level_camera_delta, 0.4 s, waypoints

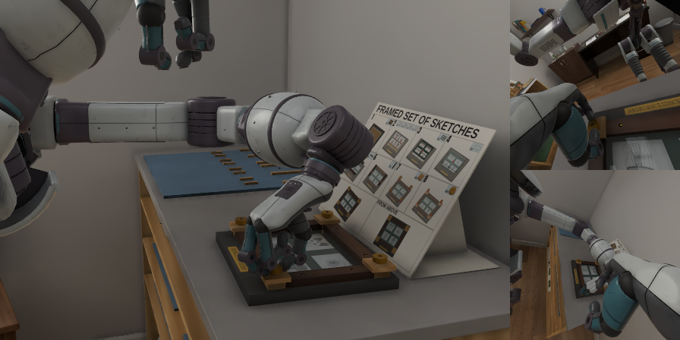R -96 44 681, 0 100 0, 38 0 93, 16, tips 24 32 133, 26 84 135, 8 55 93. L 35 386 844, -1 100 -3, 81 3 59, 8, tips 24 -37 133, 26 -76 135, 9 -55 79. Base. Camera 427, 0 24 97, 100 0 0

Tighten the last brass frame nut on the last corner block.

R500500500500500500501t500500500m500500500 L497500500502580500492t501494498i501506497m500499500 B500500500
